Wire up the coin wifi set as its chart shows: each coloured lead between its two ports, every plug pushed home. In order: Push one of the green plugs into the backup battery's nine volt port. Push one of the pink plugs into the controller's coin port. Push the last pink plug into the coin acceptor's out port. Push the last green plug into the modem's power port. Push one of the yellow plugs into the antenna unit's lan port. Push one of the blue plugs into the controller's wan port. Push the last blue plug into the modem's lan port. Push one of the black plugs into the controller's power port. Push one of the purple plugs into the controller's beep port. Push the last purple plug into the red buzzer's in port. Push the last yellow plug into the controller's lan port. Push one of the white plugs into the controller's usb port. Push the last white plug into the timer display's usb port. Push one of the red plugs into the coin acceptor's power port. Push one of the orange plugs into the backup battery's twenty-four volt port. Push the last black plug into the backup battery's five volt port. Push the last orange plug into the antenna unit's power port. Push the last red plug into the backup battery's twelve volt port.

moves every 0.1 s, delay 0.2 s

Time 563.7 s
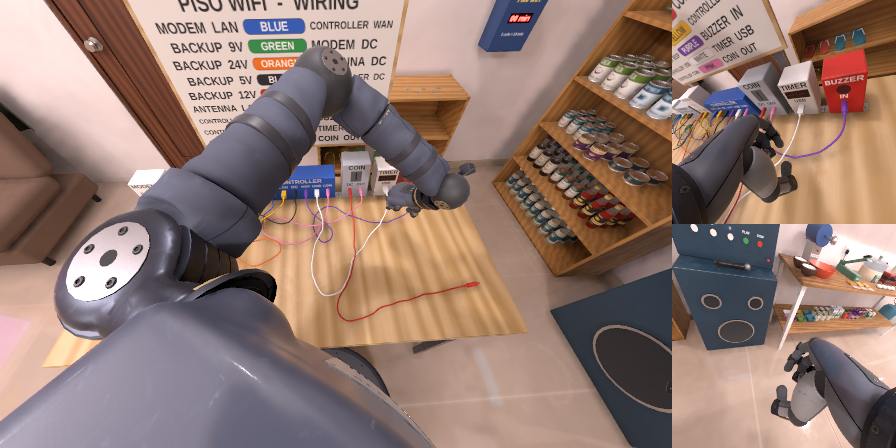C554 R647615242519594529583500444012t517528606i518566608m507543574r490540566l478539560e624546166 L554629356513599510561500421012t517472606i517434607m506456574r490460566l479461559e499539345 E539554

L528504463500510500500t500502501r500500501l500500501e515525494
L528504462500510499500e519521490
L529504461500510499500e524512485
L530503460500510499500
L529504460500510500500
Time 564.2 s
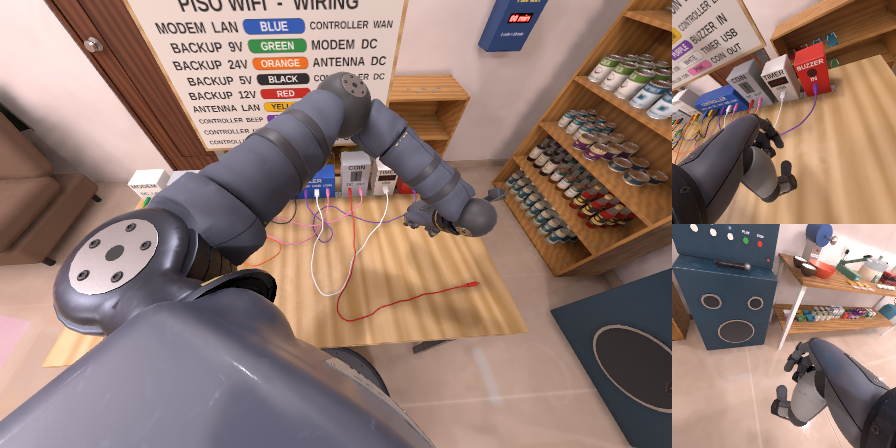C554 R647614242519594529583500444012t517528606i518566608m507543574r490540566l478539560e624546166 L568631337514599508547500411011t517472606i517435607m507456574r490460566l479461560e510547339 E539554

L529504460500511500500e523514480
L529506462500510499500e520526481
L527509464500510499500e514536483
L523516468500509500500e511540482
L520521473500507500500e510538480
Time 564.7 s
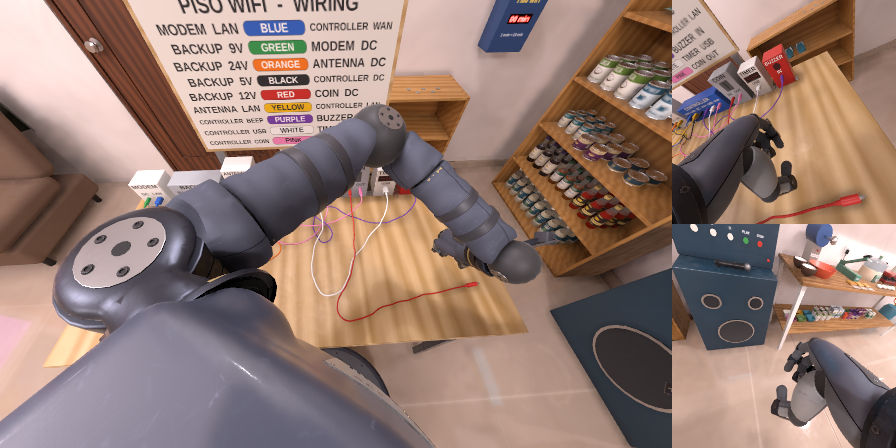C554 R647615242519594529583500444012t517528606i518566608m507543574r490540566l478539560e624546167 L582634318516599505531500405011t517472606i517435607m507456575r490460566l479461560e521554330 E539554

L514521480500505499500e505533484
L509515488500503499500e501525489
L503508495
L500503499
hold
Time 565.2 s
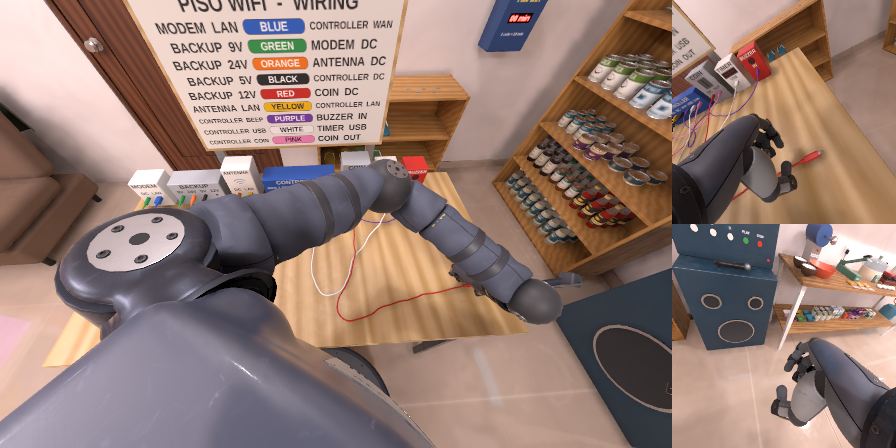C554 R647615242519594529583500444012t517528606i518566608m507543574r490540566l478539560e624546166 L591642305516599503520500402011t517472606i517435607m507456575r490460566l479461560e525572321 E539554

hold
L505506501e500509496
L510513502e499518491
L512519501500500499500e501523486
L512521502e501522485
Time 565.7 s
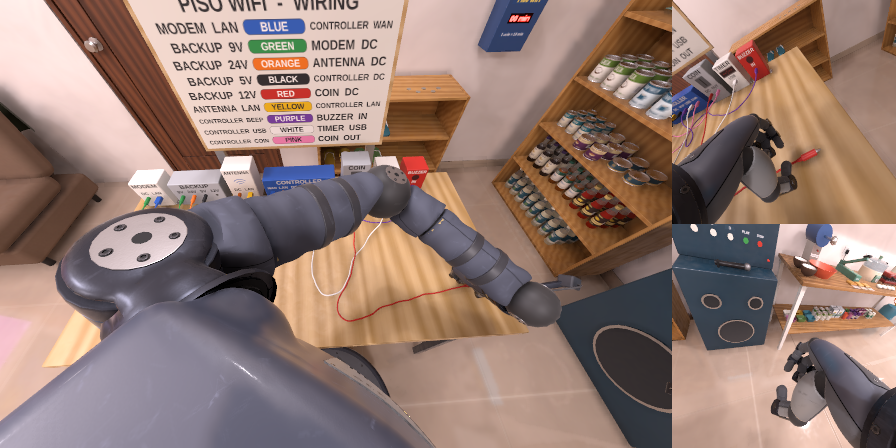C554 R647615242519594529583500444012t517528606i518566608m507543574r490540566l478539560e624546166 L593645305516599503520500402011t517472606i517435607m507456575r490460566l479461560e525577319 E539554

L507519501e500519488
L502515500e498514492
L500511500e497512494
L500509500e497510495
L500505500
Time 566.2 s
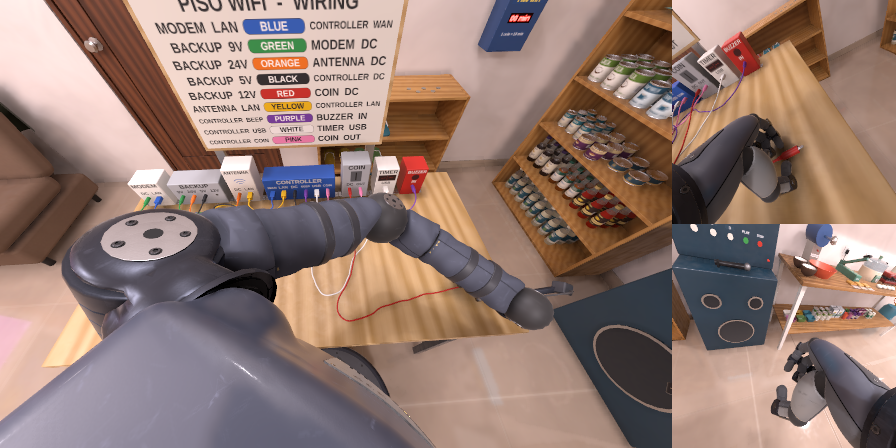C554 R647615242519594529583500444012t517528606i518566608m507543574r490540566l478539560e624546166 L597654305517599503520500402011t517472606i517435607m507456575r490460566l479461560e524585314 E539554

hold
hold
Lt500496501i500504501
hold
Li500505500
Lt500497500i501505500
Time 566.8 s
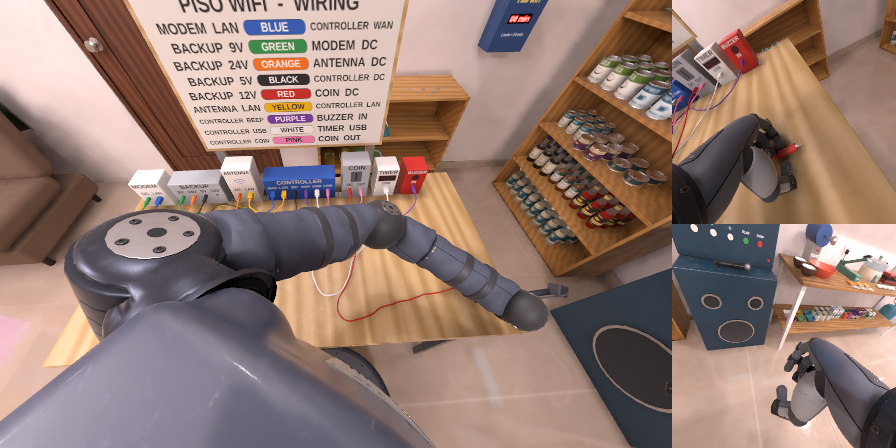C554 R647615242519594529583500444012t517528606i518566608m507543574r490540566l478539560e624546166 L597656305517598503519500402010t517471606i518435607m507456575r490460566l479461560e524587312 E539554

L499503501i501505500
Lt500498500i501505500
Lt500497500i500505500
Lt500499499i500501499m500500499l500500499
Lt500496498i500503498m500500497r500500497l500500497
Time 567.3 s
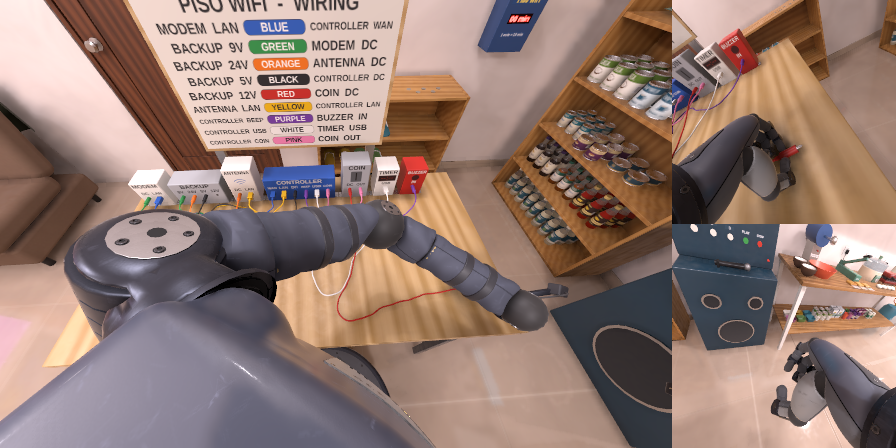C554 R647615242519594529583500444012t517528606i518566608m507543574r490540566l478539560e624546167 L597656305517598503519500402003t518467606i519442608m507456575r490460566l479461560e524587313 E539554

Lt501494497i501505497l501500497
Lm500500497r500500497
Lt500494497i501507497m500500497r500500497l501499497
Lm500500497
Lt500494498m500500497r500500497l500500498
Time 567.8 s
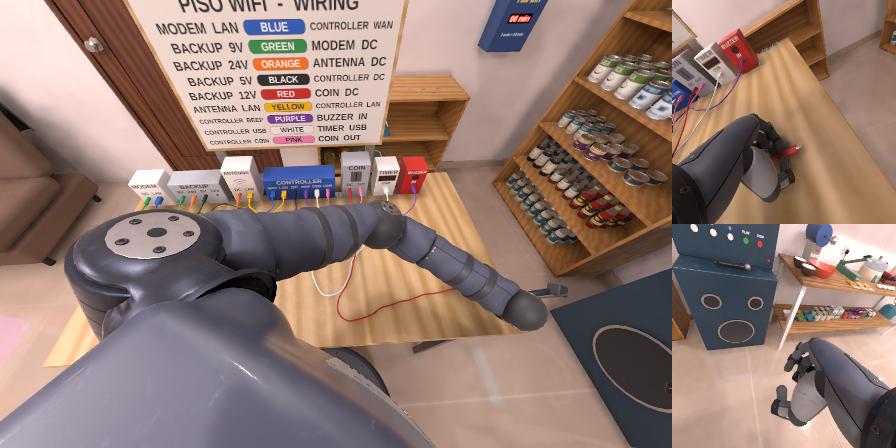C554 R647615242519594529583500444012t517528606i518566608m507543574r490540566l478539560e624546166 L597656305517598503519500402000t518465605i519444607m507456570r490460562l479461556e524587312 E539554

Lm500500497r500500497l500500498
Lt501492497i502508497m500500497l500500498
L499498500t501490496i502510495m500500497r500499497l500499498
L499494500m500500497
L499486501500499500500t501491496i501510495l500499499
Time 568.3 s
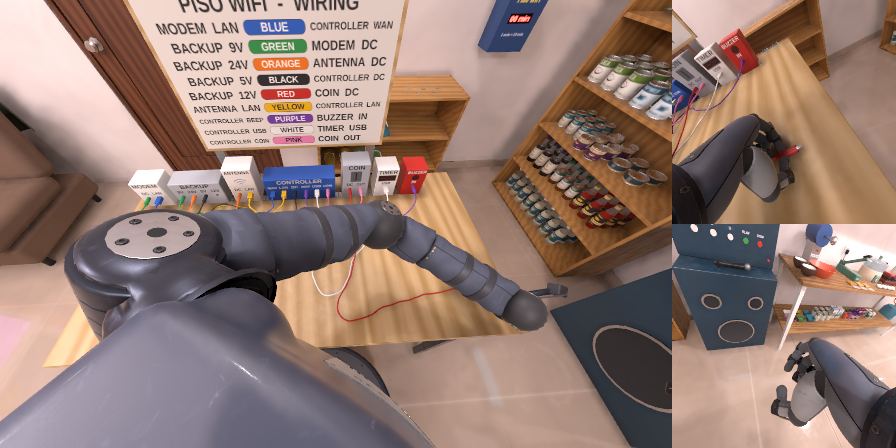C554 R647615242519594529583500444012t517528606i518566608m507543574r490540566l478539560e624546166 L597656305517598503519500402000t517465605i520444607m507456566r490460558l479460553e524587313 E539554

L497481502500497500500t501494498i501506498m500499498r499499499l500499499
L492479506500493500500t501496498i501505498
L487481509500489500500r500499499
L484483512500485500500t501495498r500498499
L482485514501483500500i501506497
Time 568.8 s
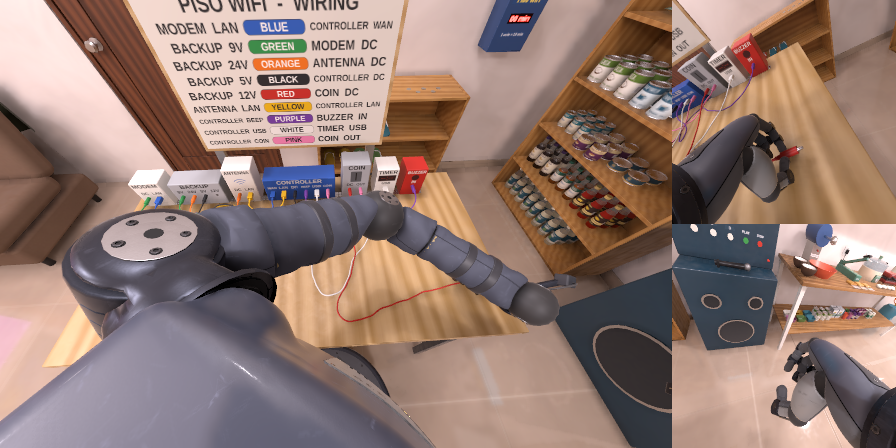C554 R647615242519594529583500444012t517528606i518566608m507543574r490540566l478539560e624546166 L594648307517598505526500404001t517465606i519444608m507455563r490458556l478458551e523584316 E539554

L481485514501482499500
L480485514500482499500e495492512
L481486513500483500500t501493497e497487512
L483487513501484500500t501492496i500507496e497489510
L487490509500488500500t501491495i501508495e498491508
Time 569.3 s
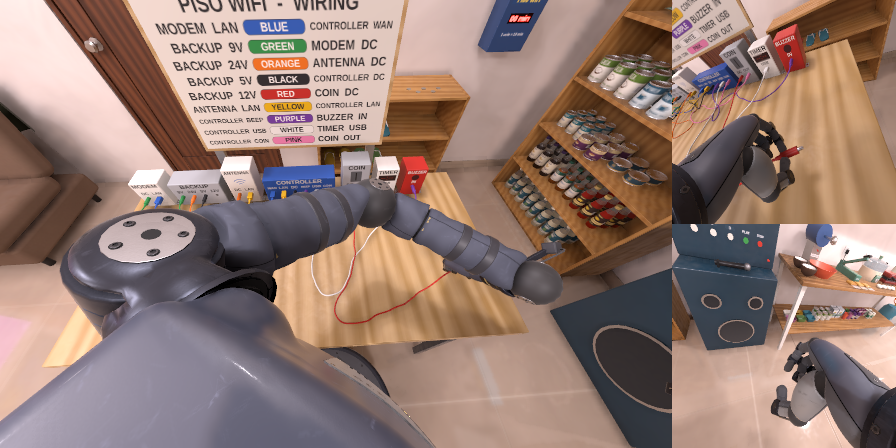C554 R647615242519594529583500444012t517528606i518566608m507543574r490540566l478539560e624546166 L585639315516598510555500416001t517466606i519444608m507455563r490457556l478458551e520582321 E539554

L491494506500492500500t501495497i501505497e499491506
L495497503500496501500t501495498e500493503
L498499501500498501500
hold
hold
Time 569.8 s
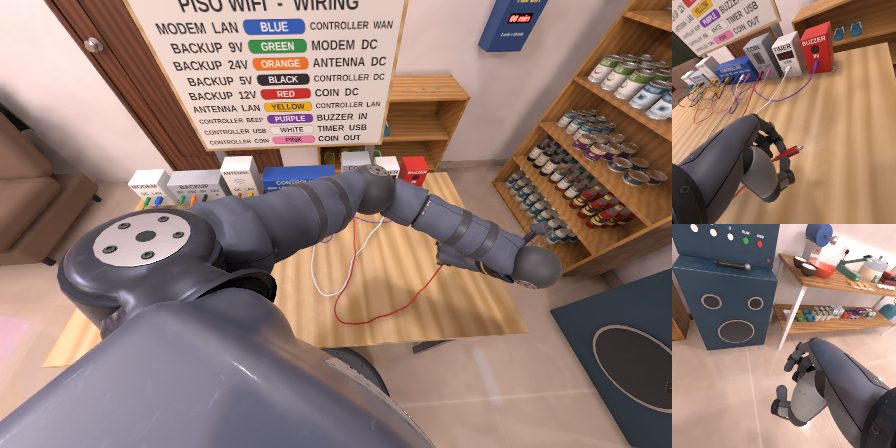C554 R647615242519594529583500444012t517528606i518566608m507543574r490540566l478539560e624546166 L580636318514598513568500427001t518466606i519444608m507455563r490457556l478458551e519577325 E539554

hold
hold
B500500503
B500500512
B500500526
R499500502 L499500501 B500500539
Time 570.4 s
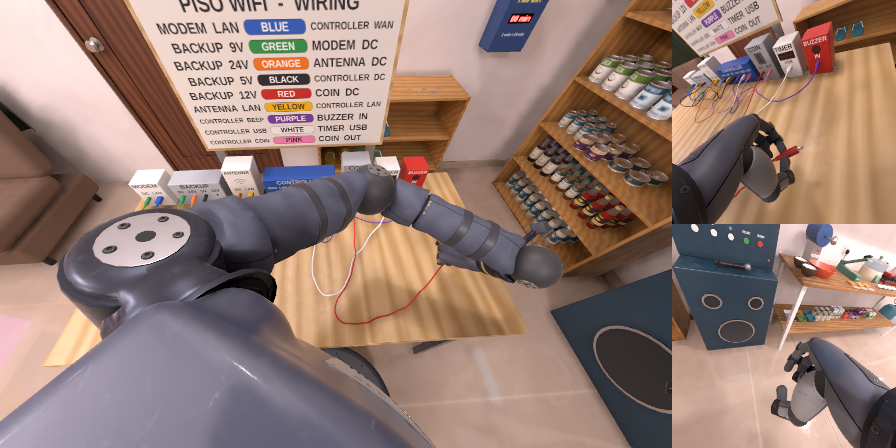C554 R647615242519594529583500444012t517528606i518566608m507543574r490540566l478539560e624546166 L580636319514598514568501427001t518466606i519444608m507455563r490457556l478458551e520577325 E539554

B500500551
R499499502 L498500502 B500500561
B500500569
B500500574
R500500501 B500500577
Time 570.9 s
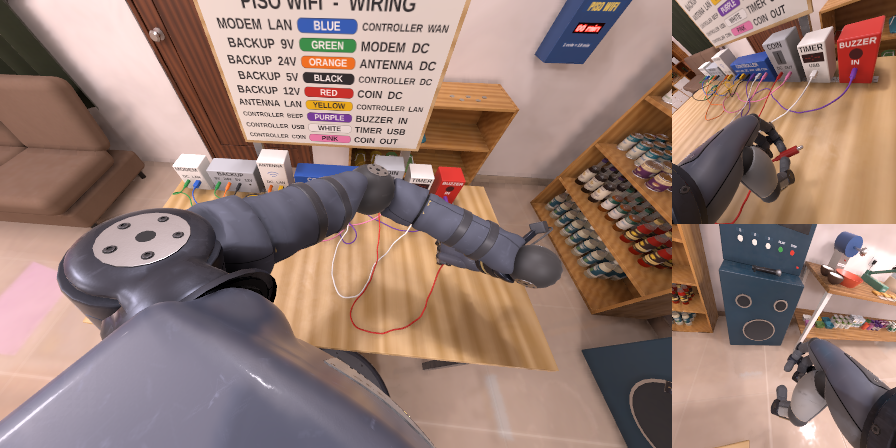C554 R647615242519594529583500444012t517528606i518566608m507543574r490540566l478539560e623546163 L579636319514598514568501427001t518466606i519444608m507455563r490457556l478458551e522577325 E539554

B500500577
B500500575
B500500571
B500500565
B500500555
